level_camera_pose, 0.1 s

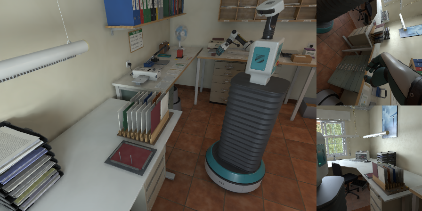R 648 518 1926, -50 82 28, -49 0 -87, 14, tips 15 31 124, 21 60 125, 4 61 125, -12 62 122, -28 64 109. Base. Camera 864, -2 51 86, 100 4 0
R662630732450582528451500413014t500500500i500500500m500500500r500500500l500500500 B500500500

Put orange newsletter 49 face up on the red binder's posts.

R662630732450582528451500413013t500502500i500502500m500500501 B508498527
